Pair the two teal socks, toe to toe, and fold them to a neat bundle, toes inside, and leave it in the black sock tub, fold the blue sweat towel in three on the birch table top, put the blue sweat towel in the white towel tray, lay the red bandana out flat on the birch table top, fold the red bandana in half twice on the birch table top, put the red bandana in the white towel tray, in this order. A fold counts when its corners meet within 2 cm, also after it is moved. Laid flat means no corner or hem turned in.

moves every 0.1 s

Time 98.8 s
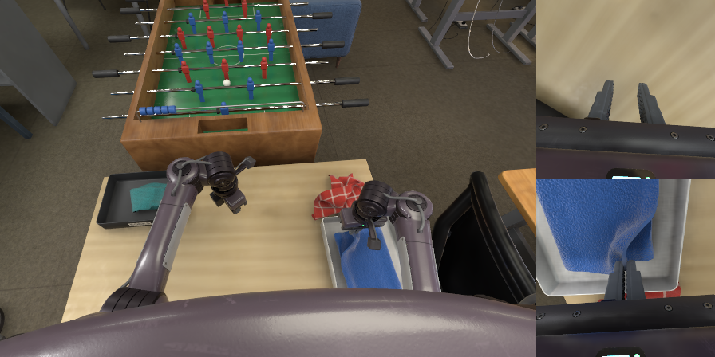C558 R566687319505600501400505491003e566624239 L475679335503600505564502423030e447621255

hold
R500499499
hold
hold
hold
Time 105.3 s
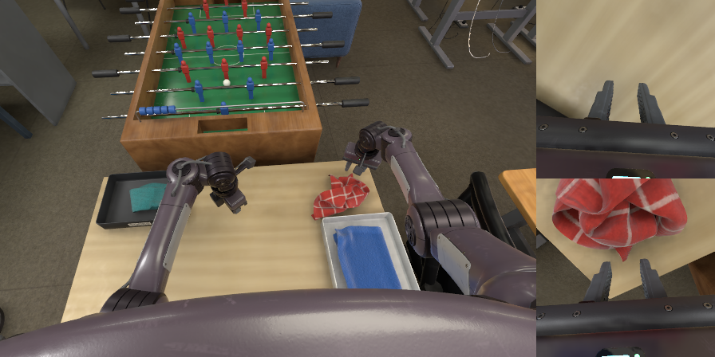C558 R577696378502599512407498536036e574604290 L475679335503600505564502423030e447622254

R499524499e486482522
R499516498e486483520
R499507497e490488513
R499501497e494494506
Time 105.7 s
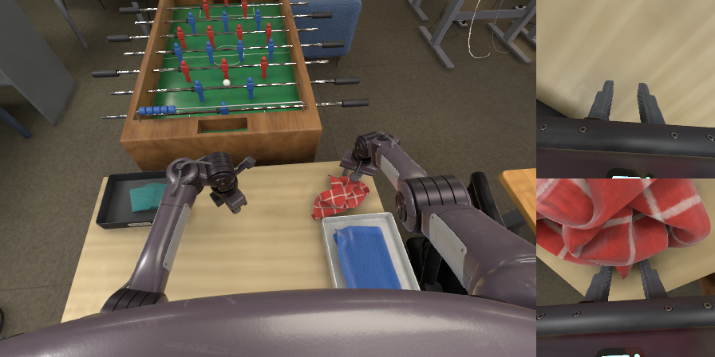C558 R578704378502599512407498536036e570598297 L475679335503600505564502423030e447622254

Re497498503
hold
R499500497500500501500
R499500497500500501464
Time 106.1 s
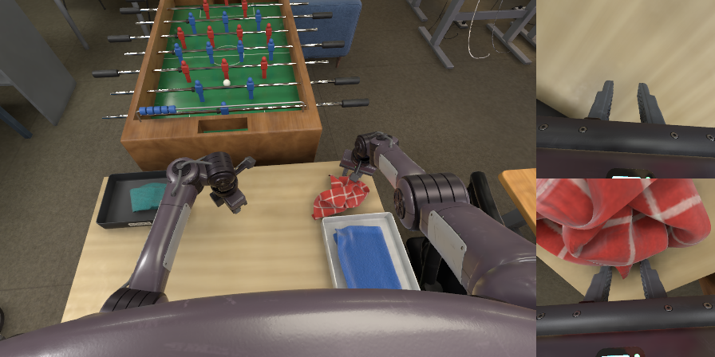C558 R578704379502599512407498536036e569597299 L475679335503600505564502423030e447622255

hold
hold
hold
hold
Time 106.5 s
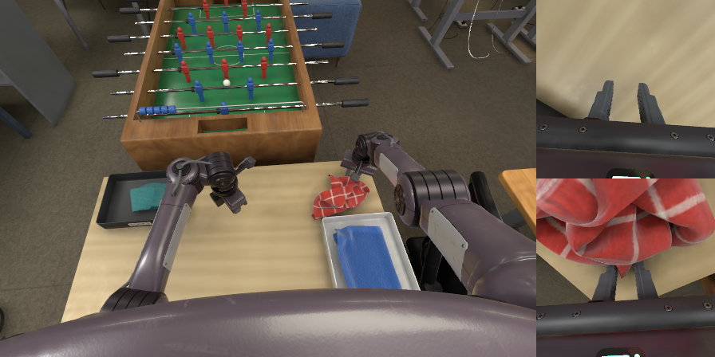C558 R579704379503599511407499537015e569597299 L475679335503600505564502423030e447622255

hold
hold
hold
R495499497
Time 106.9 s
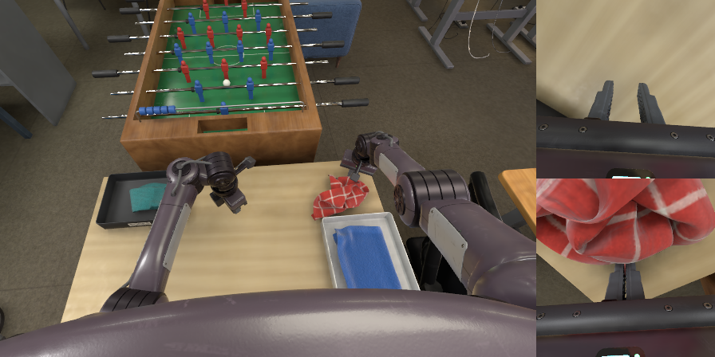C558 R578704379503599511407498536002e569597299 L475679335503600505564502423030e447622255

R496495497
R497488497
R499479496
R500474496
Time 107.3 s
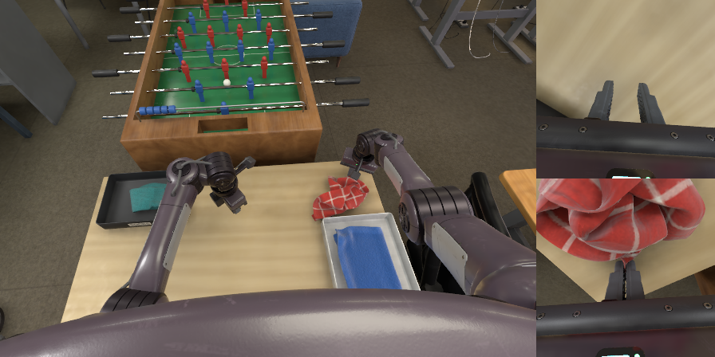C559 R577700378502599512407498536002e572603292 L475679335503600505564502423030e447622254

R500477496
R499484498
R498492499
hold
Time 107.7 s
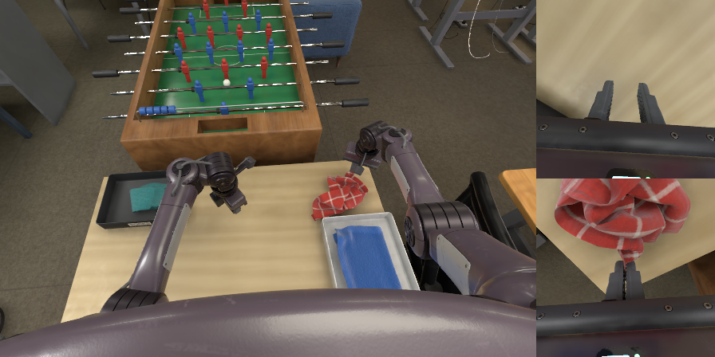C558 R577693378502599512407498536002e575606289 L475679335503600505564502423030e447622254

hold
hold
hold
hold
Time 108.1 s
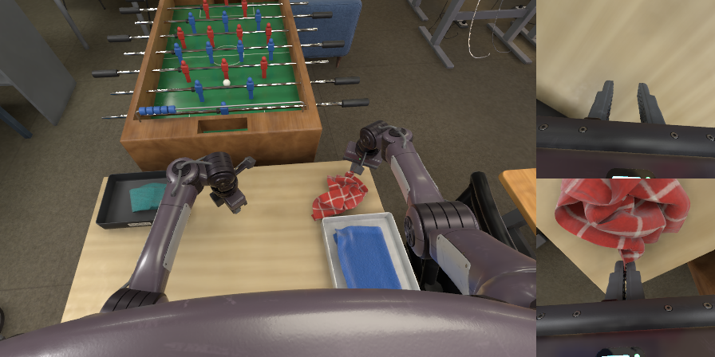C558 R577693378502599512407497536002e575606288 L475679335503600505564502423030e447622254

R499498497
L499499498
hold
R499498498
hold
